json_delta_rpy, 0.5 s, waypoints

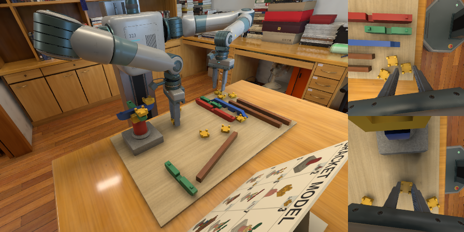R 490 -74 776, 0 0 -100, -97 24 0, 34. L 409 294 796, 0 -1 -100, -98 -18 0, 46. Base. Camera 1012 -413 1223, -70 45 -56, 58 81 -7

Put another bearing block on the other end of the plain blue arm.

{"right": {"position": {"x": -1.2, "y": -40.0, "z": 160.8}, "rotation": {"roll": 0.1, "pitch": -0.4, "yaw": 4.7}, "grip": 0.22}, "left": {"position": {"x": -0.2, "y": 0.0, "z": 0.2}}, "base": {"forward": 0.1, "left": 0.1, "turn_left": 0.0}}
